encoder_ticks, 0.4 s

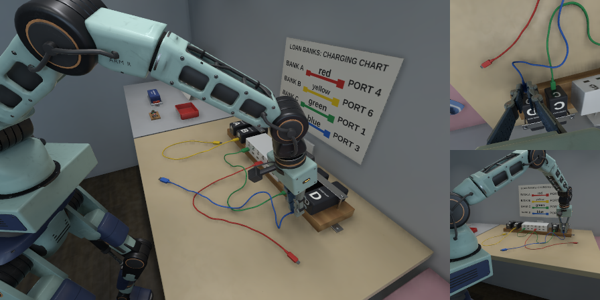R joints 13 54 20 69 -11 45 -24, 719 18 917, 24 13 -96, -47 88 0, 11. Torso joints 380. Base. Camera 573 -384 1368, -7 82 -56, 100 7 -3
2191,2668,2270,2836,1927,2557,1770,11,380,0,0,2048

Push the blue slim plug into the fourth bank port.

2175,2693,2266,2791,1924,2572,1776,0,380,0,0,2048
